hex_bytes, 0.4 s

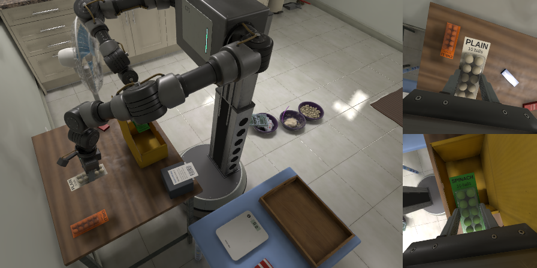R -274 897 843, 7 97 -24, -85 -7 -53, 45. L -400 873 514, -17 98 -12, -57 0 82, 43. Base. Camera 1827, 3 77 64, 100 -4 0

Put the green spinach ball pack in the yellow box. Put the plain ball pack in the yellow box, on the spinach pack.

A6787998B8008008009DC800800800800800800A0F800800800
